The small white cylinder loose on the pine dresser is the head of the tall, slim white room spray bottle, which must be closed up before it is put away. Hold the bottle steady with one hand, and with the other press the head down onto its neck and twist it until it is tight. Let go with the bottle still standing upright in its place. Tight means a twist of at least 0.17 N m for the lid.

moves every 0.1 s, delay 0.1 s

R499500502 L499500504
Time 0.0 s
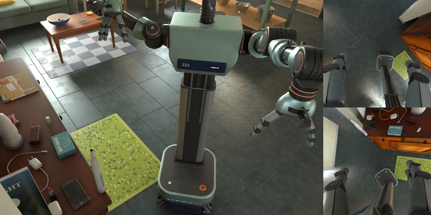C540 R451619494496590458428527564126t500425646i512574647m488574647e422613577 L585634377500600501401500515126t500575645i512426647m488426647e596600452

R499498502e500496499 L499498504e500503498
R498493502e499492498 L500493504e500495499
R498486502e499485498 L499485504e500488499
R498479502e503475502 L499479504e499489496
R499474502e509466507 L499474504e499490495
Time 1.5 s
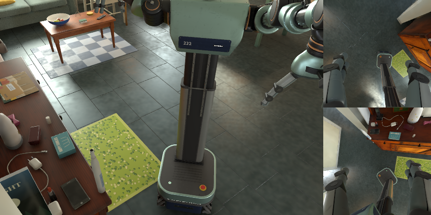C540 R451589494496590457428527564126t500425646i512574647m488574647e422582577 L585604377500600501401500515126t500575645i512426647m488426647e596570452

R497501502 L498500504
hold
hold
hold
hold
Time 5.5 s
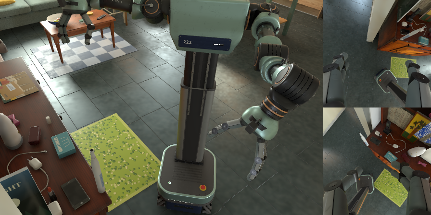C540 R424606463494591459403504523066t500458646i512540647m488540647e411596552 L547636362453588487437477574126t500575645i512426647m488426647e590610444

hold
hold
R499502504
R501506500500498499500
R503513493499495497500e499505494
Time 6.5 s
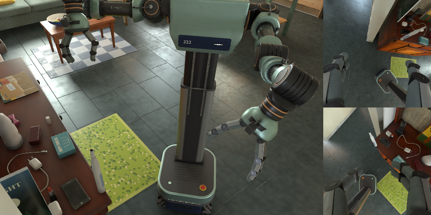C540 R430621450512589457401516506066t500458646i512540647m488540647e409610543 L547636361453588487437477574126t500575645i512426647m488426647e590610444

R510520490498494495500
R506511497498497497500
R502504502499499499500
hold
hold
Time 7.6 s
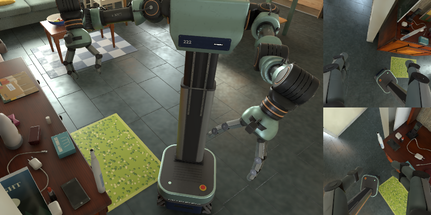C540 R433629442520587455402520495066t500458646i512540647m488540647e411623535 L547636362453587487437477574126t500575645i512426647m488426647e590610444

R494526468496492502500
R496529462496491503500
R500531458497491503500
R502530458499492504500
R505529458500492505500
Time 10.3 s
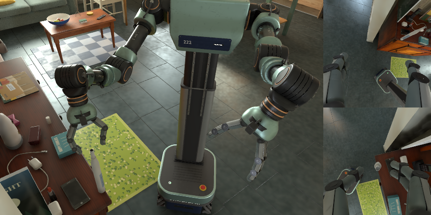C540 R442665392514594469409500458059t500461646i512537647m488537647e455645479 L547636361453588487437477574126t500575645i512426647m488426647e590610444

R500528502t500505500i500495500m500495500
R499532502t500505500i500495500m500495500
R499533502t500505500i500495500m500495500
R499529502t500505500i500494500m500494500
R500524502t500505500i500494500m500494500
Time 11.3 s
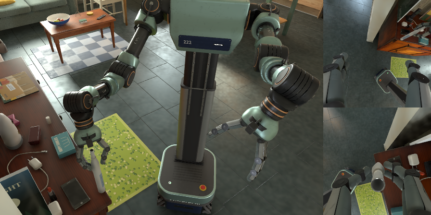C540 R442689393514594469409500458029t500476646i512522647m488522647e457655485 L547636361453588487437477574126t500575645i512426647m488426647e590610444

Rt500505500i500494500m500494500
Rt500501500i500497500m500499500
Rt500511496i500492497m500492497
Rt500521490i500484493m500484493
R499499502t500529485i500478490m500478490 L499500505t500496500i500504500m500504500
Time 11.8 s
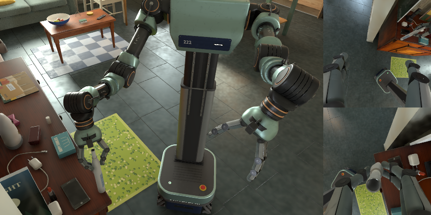C540 R442689393514594469409500458021t500479646i512517647m488517647e457655485 L547636361453588487437477574126t500575645i512426647m488426647e590610444

R499496502t500527486 L496504505499501501500t500488500i500512500m500512500
R500493502i500478490m500478490 L493509505498503503500t500488500i500512500m500512500
R502488501t500526487 L487518505496506505500t500490500i500511500m500511500
R506485499500501499500 L482526505494508507500t500493500i500511500m500511500
R514483497500503498500 L476535508493511509500t500495500i500511500m500511500
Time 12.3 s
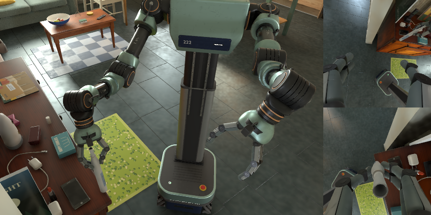C540 R443686392514594469409500458017t500482644i512516647m488516646e458654484 L543642362448584487443478579103t500561646i512441647m488441647e589619445

R523485496500505497500 L474539510492512511500t500495500i500511500m500511500
R533490494500507496500 L473540512491511512500t500494500i500511500m500511500
R540496493500508495500 L473540514490511513500t500492500i500511500m500511500
R546503493500509492500 L472541518489511513500t500491500i500504500m500504500
R546507494500510490500 L473540520488510512500t500491500i500505500m500505500
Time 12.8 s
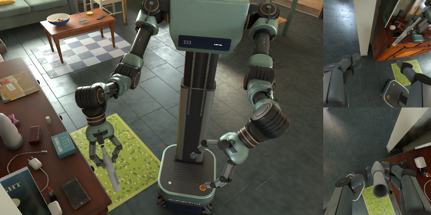C540 R459681388518593467405507469017t500482644i512516647m488516646e468656481 L528663366429569487466483592077t500551646i512458647m488458647e587641452

R545509495500510488500 L474539522489508512500t500491500i500504500m500504500
R543508496500509486500 L474538524489507512500t500501500i500501500m500501500
R538507497500507486500 L475537526488507512500t500496499i500507499m500507499
R532505498500506487500 L476536528488506512500i500501500m500501500
R521503500500505490500 L480530526490504510500
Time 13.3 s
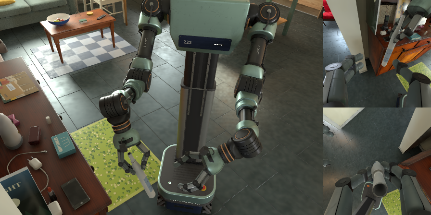C540 R483686385533587464406529485017t500482644i512516647m488516646e477660482 L514684377414549485483499598063t500543646i512463646m488463646e585659465

R513502501500503493500 L484525523492503508500t500495500i500502500m500502500
R505500501500501496500 L489516517494502505500t500498500i500499500m500499500
L493510512496501503500
L496504506
R499498502
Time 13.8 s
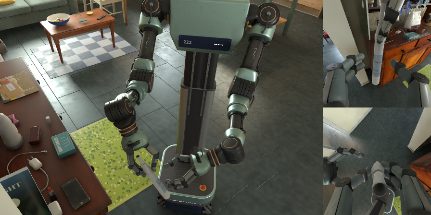C540 R488687385539584463408538489017t500482644i512516647m488516646e478661482 L507694386409537484486509599059t500539645i512462647m488462647e583665472

hold
L500498503
hold
hold
hold
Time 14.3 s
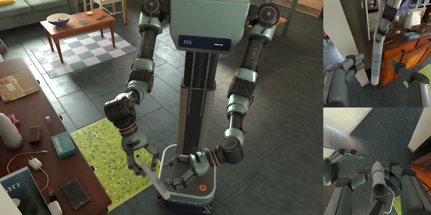C540 R489687385539584463408538489017t500482644i512516647m488516646e478661482 L507694386409537484486509599060t500539645i512462647m488462647e583665472

hold
L499498503
L498498504
hold
Rt500525488i500477489
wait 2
R499498502500500501500 L496500502t500495500i500505500m500505500
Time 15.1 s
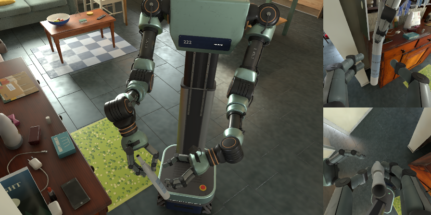C540 R489687385539584463408538489017t500482644i512516646m488516646e478661482 L507694386409537484486509599060t500539645i512462647m488462647e583665473

R499498502501500502500 L491502501
L484504500t500495500i500505500m500505500
R499498501501499501500 L479507499t500495500i500505500m500505500
R499499502501499501500 L479507500t500495500i500505500m500505500
R499499502 L483505501t500495500i500505500m500505500
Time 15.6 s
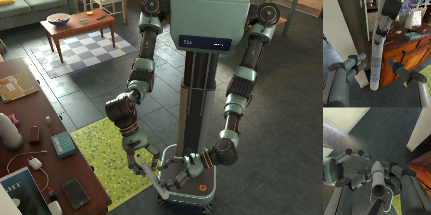C540 R488686385537586465407535488017t500482644i512516646m488516646e479660481 L500697385408537484486509599047t500532645i512468647m488468647e579659468

L488503502t500495500i500505500m500505500
L494501502t500495500i500505500m500505500
L498499503t500495500i500506500m500506500
Lt500495500i500505500m500505500
Lt500495500i500506500m500506500
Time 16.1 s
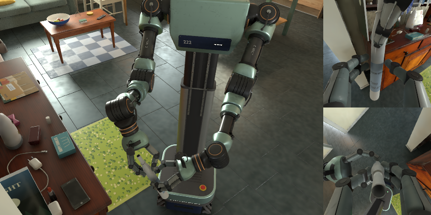C540 R489687385537586465407535489017t500482644i512516646m488516646e479660481 L495699384408537484486509599032t500525645i512476647m488476647e578656466

Lt500495500i500506500m500506500
Lt500495500i500506500m500506500
Lt500499499i500501499m500501499
Lt500489496i500509497m500509497
Lt500478490i500516493m500517493
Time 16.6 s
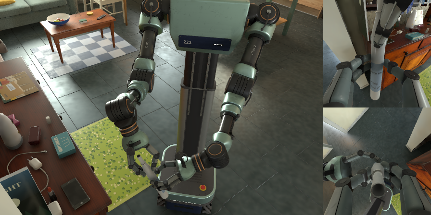C540 R488687385537586466407535489017t500482644i512516646m488516646e479660481 L495699384409537484486509599024t500521646i512480647m488480647e578656466

Lt500472486i500522491m500522491
L501497504
Li500522491m500522491
hold
L500498504
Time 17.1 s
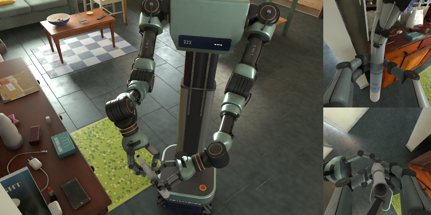C540 R489686385537586466407535489017t500482644i512516646m488516646e479660481 L495699384409537484486509599021t500519644i512481646m488481646e578656466

hold
Rt500513495i500488495m500488495
R499498502t500501500i500499500m500499500
R498497503t500499500i500501500m500501500
R497495503t500498500i500503500m500503500
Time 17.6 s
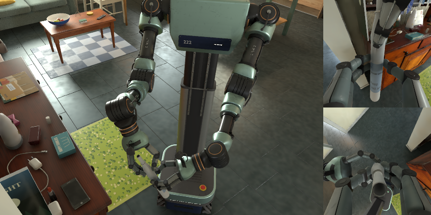C540 R489686385537586466407535489019t500480645i512517647m488517646e479660481 L495699384409537484486509599021t500519644i512481646m488481646e578656466

R495490505t500497500i500503500m500504500 L500498504499500500500
R493484508t500493500i500510500m500509500
R489479511t500488500i500512500m500512500 L500497503
R485474515t500492500m500509500
R478476519501499501500
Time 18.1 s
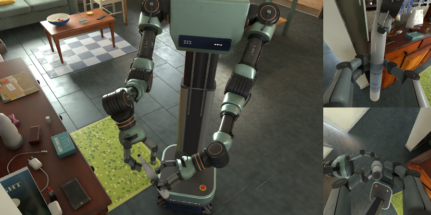C540 R485679388537586465407535489041t500470645i512528647m488528647e475660482 L495699384409537484486509599021t500519644i512481646m488481646e578657467

R471485522502497502500
R465498524502496502500
R459508527503496503500
R456515529504495503500
R456516529503495504500
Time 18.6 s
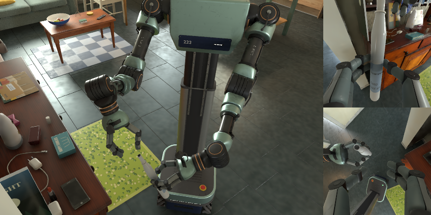C540 R467676400534589471406531485046t500468645i512531647m488531647e460660488 L495699384409537484486509599021t500519644i512481646m488481646e578657467

R456517530503496504500
R456516530503496504500
R456517530504495504500
R456517531504496504500
R458516531503496504500
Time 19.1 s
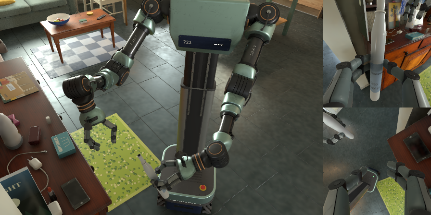C540 R445685414530593478406526479046t500468645i512531647m488531647e448660498 L495699384409537484486509599021t500519644i512481646m488481646e578657467

R458516532503496504500
R457516533503496504500
R457515533502496504500
R458515534502496504500
R460514534503497504500
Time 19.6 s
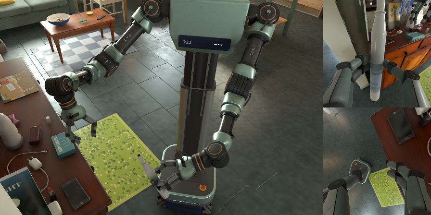C540 R422694430525596485406520473046t500468645i512531647m488531647e434657511 L495699384409537484486509599021t500519644i512481646m488481646e578657466

R459514535503497504500
R460514535502497504500
R460514537502497504500
R461513537502497504500
R461512538502497505500
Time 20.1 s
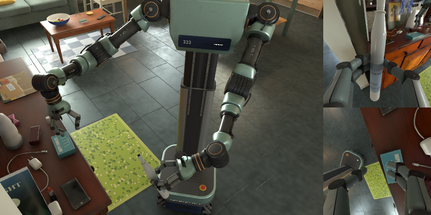C540 R397702449518598492407514467046t500468645i512531647m488531647e424651526 L495699384409537484486509599021t500519644i512481646m488481646e578657466

R461512538502497505500 Lt500475488
R463512538502497505500
R463512539502497505500
R464511540502497505500
R465510540502497506500
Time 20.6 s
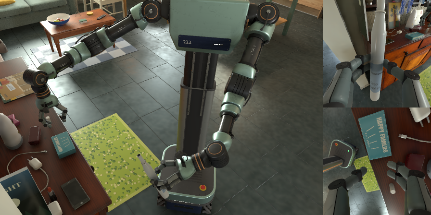C540 R377708467510599496408508463046t500468645i512531647m488531647e419645534 L495699384409537484486509599021t500519644i512481646m488481646e578657466

R466509539502497506500
R471507535502497505500
R478505528501498504500
R486503519501499503500
R493501512501499502500
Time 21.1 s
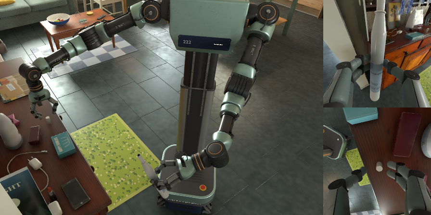C540 R359713486501600499409501458046t500468645i512531647m488531647e416640540 L495699384409537484486509599021t500519644i512481646m488481646e578656466

hold
R501499502
hold
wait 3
R503499502
hold
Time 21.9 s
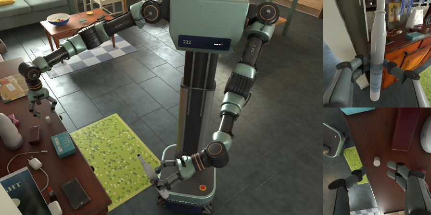C540 R358713487500600500410500457046t500468645i512531647m488531647e416640540 L495699384409537484486509599021t500519644i512481646m488481646e578656466

R502499502
hold
hold
R501501502t500503500i500496500m500496500
R502504502t500505500i500494500m500495500
R502508501m500495500
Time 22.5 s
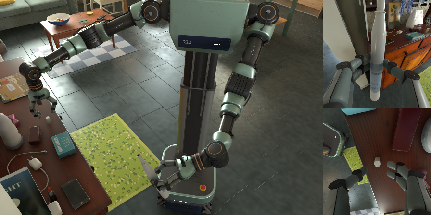C540 R358714487500600500410500457041t500470645i512528647m488528647e416640541 L495699384409537484486509599021t500519644i512481646m488481646e578656466

R502511501t500505500i500494500m500495500
R502513501t500505500i500494500m500495500
R501514501t500505500i500494500m500495500
R501514501t500504500i500494500m500495500
R501512501t500504500i500494500m500495500
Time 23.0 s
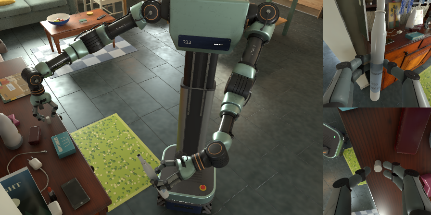C540 R359722487500600500410500457025t500478645i512520647m488521647e419645537 L495699384409537484486509599021t500519644i512481646m488481646e578656466

R501509502t500504500i500494500m500495500
R501505502t500504500i500494500m500495500
R502502502t500504501i500494500m500495500
Rt500504501i500494500m500495500
Rt500505500i500494500m500494500
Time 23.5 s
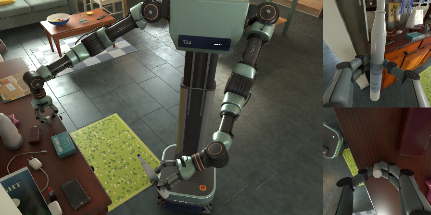C540 R359725487500600500410500457012t500483646i512512647m488513647e419646535 L495699384409537484486509599021t500519644i512481646m488481646e578656466

Rt500501499i500499499m500494499 Lm500523490
Rt500503499i500497499m500499500
Rt500509497i500493497m500496498
Rt500514495i500490496m500493497
Ri500490496m500492496
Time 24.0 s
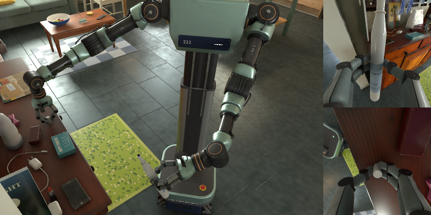C540 R359725487500600500410500457008t500486646i512510647m488511647e419646535 L495699384409537484486509599021t500519644i512481646m488481646e578656466

Ri500490496
hold
Rm500492497
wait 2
R501496501
R502492500
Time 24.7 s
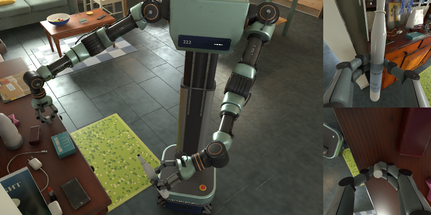C540 R359725487500600500410500457008t500486646i512510647m488511646e419646535 L495699384409537484486509599021t500519644i512481646m488481646e578656466

R505488495499499499500
R511485488499498498500
R518484478499497497500
R523483471499496495500
R528484465498495494500
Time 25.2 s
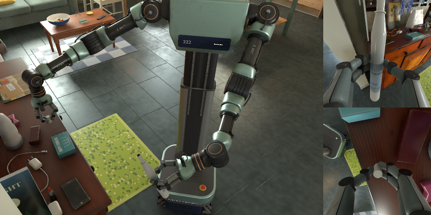C540 R364718479504600499411503454008t500486646i512510647m488511646e419645534 L495699385409537484486509599021t500519644i512481646m488481646e578656466

R531485462498494494500
R532484462498494495500
R532483462498494495500
R533483463498495495500
R533484464498495495500
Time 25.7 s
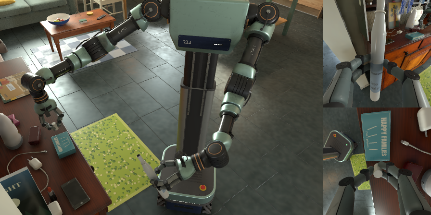C540 R381710458514599497417510445008t500486646i512510647m488511646e424649522 L495699384409537484486509599021t500519644i512481646m488481646e578657466

R533483465498494496500
R535482464498494496500
R534482466498495496500
R535481465498495495500
R536481467498495496500
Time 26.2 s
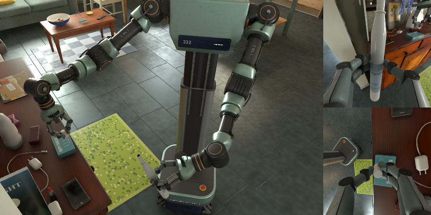C540 R400701438522597496424514436008t500486646i512510647m488511646e431651507 L495699384409537484486509599021t500519644i512481646m488481646e578657466

R536481468497495497500
R536480468497495496500
R536480469498495496500
R537481470498495497500
R537480471497495497500
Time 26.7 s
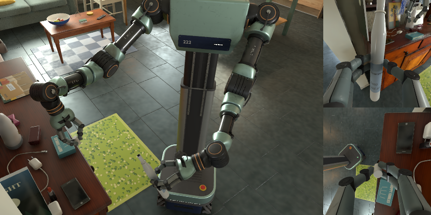C540 R420690420529595494432517429008t500486646i512510647m488511646e441649492 L495699384409537484486509599021t500519644i512481646m488481646e578657467

R538479471497495497500
R538478472497495498500
R539478474497495498500
R540477475497495498500
R540477476497495498500
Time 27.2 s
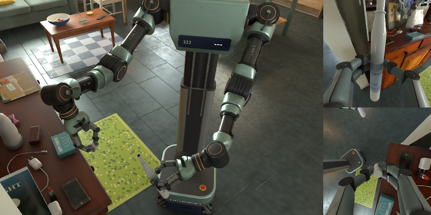C540 R442679404534594493440516422008t500486646i512510647m488511646e453644480 L495699384409537484486509599021t500519644i512481646m488481646e578657467

R540477477498495498500
R540476479498495499500
R540475481497495499500 Lt500475489i500523490
R537477485497496499500
R531480489498497499500
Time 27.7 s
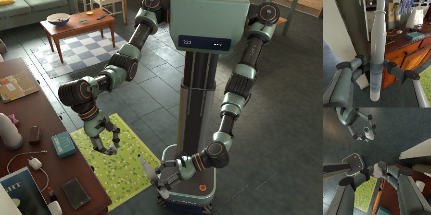C540 R464667392537593492448514416008t500486646i512510647m488511646e465636470 L495699384409537484486509599021t500519644i512481646m488481646e578657467

R522486494499497500500
R513491497
R505495500
hold
hold
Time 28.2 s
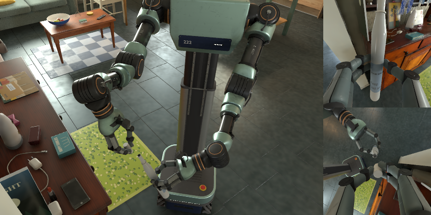C540 R472661388537593492450513414008t500486646i512510647m488511646e469632467 L495699384409537484486509599021t500519645i512482646m488482646e578657467

hold
hold
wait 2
R498500504
hold
R498499503
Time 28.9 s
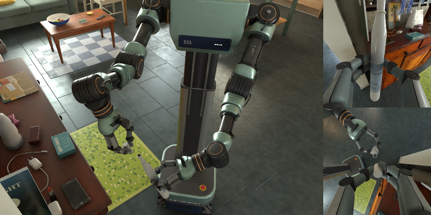C540 R472662389537592492450513414008t500486646i512510647m488511646e469633468 L495699384409537484486509599021t500519645i512482646m488482646e578657467

hold
R499499503
hold
R500499503
R502499502
R503498501
R504498501
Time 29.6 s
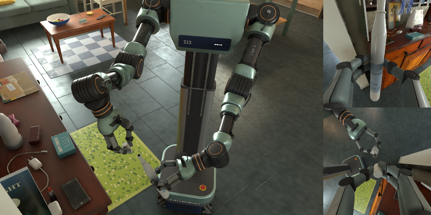C540 R472662388537592492450513414008t500486646i512510647m488511646e469632467 L495699384409537484486509599021t500519645i512482646m488482646e578657467

R504498501
R505498501
R505498501
R504498501
R504498501
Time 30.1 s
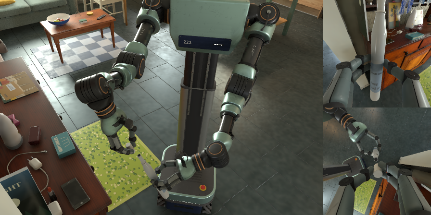C540 R475661387537592492450513414008t500486646i512510647m488511646e471632467 L495699384409537484486509599021t500519645i512482646m488482646e578657467

R505498501
R505498501
R504498501
R503499502
R503501502
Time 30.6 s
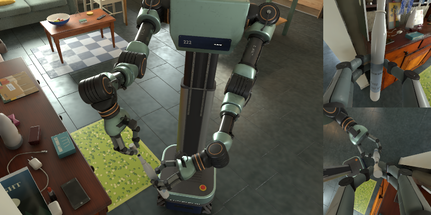C540 R478660386537592492450513414008t500486646i512510647m488511646e472631466 L495699384409537484486509599021t500519645i512482646m488482646e578657467

R502503502
R501504502
R501504503
R501503503
R501502503
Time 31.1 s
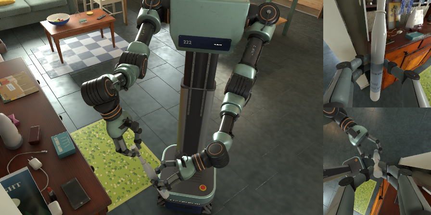C540 R479662386537592492450513414008t500486646i512510647m488511646e473632466 L495699384409537484486509599021t500519645i512482646m488482646e578657467

R501502503
R501503503
R501503503
R501503503
R501503502
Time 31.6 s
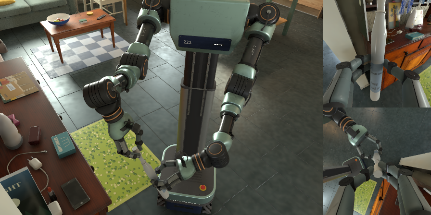C540 R480664386537592492450513414008t500486646i512510647m488511646e473633466 L495699384409537484486509599021t500519645i512482646m488482646e578657467

R501504502
R502504503
R502504503
R501504502
R501505502
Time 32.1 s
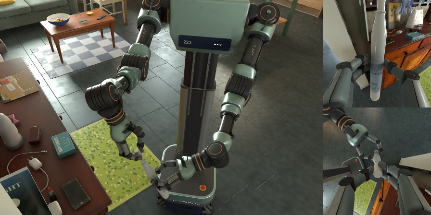C540 R481667386537592492450513414008t500486646i512510647m488511646e474634467 L495699384409537484486509599021t500519645i512482646m488482646e578657467

R501505503
R501504503
R502504503
R502504503
R501504502
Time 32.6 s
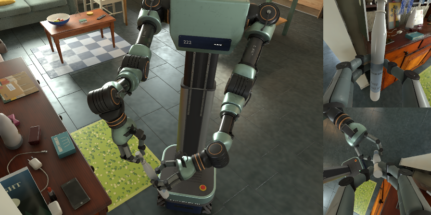C540 R482670386537592492450513414008t500486646i512510647m488511646e475636467 L495699384409537484486509599021t500519645i512482646m488482646e578657467

R501504502
R502504503
R502505503i500489495m500491496
R499498503t500512495i500488495m500490496 L500497503
hold
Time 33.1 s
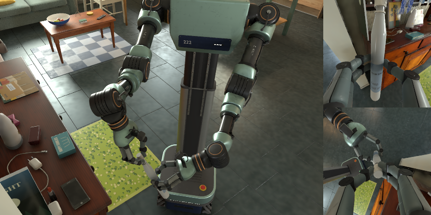C540 R483671385537592492450513414007t500486646i512510647m488511646e475636467 L496700384409537484486509599021t500519645i512482646m488482646e578657466

hold
hold
hold
L500498504
R499500503503506499500t500517492i500485493m500487494
R500500503508519498500t500519491i500483493m500485494
